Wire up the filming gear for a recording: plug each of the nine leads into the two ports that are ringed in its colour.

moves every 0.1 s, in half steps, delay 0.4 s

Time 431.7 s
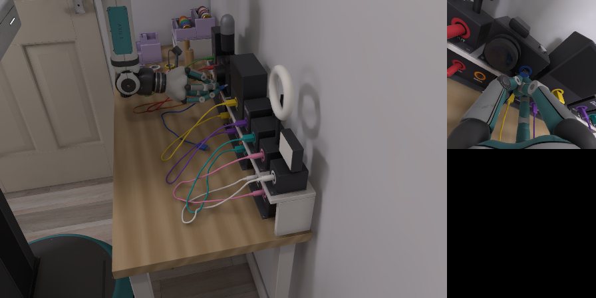C538 R491638503595524522514530406004t500491647i490503634m509499644r501512647l481494651e426522486

R508490497515490513500
R510490495516490518500
R510490495515490519500
R508490497515488519500
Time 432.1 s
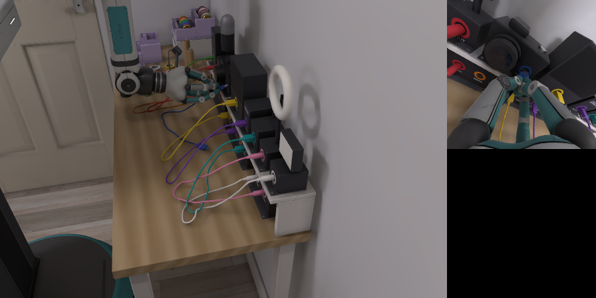C538 R491638503594525523514532407004t500491648i490503635m509499644r500512648l481493651e426521485

R507490495516488518500
R508492494518488519500
R510492495517488520500
R510492495515488519500
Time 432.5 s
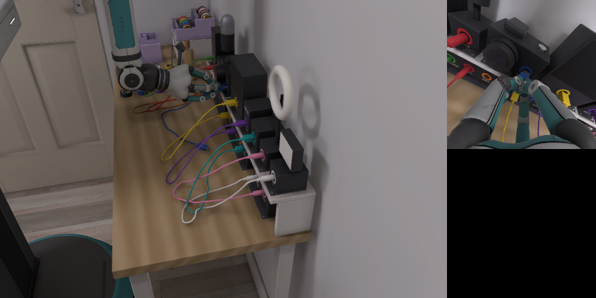C538 R491637502587535534516545412004t500491648i493502638m509501645r499513648l481492652e428514477

R508494494515490519500
R508494494517490520500
R508494494515490519500
R507496495509492511500
